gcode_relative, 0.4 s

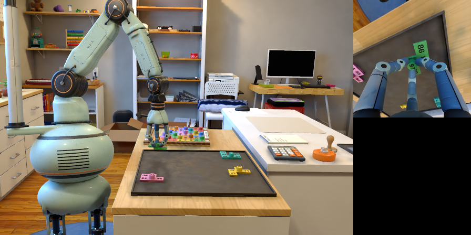R -215 -344 795, 0 1 -100, 35 -94 -1, 16, tips 0 -16 147, 14 9 147, -14 8 147. Base. Camera -1521 -6 1197, 93 -30 -21, -30 -95 2

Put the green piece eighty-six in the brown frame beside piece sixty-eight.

G91 G1 X60.1 Y-12.4 Z1.6 A0.0 B-0.2 C-15.4 S1.4
M100 (index) -1.2 -1.4 -0.8
M100 (middle) 2.7 -1.9 -1.5
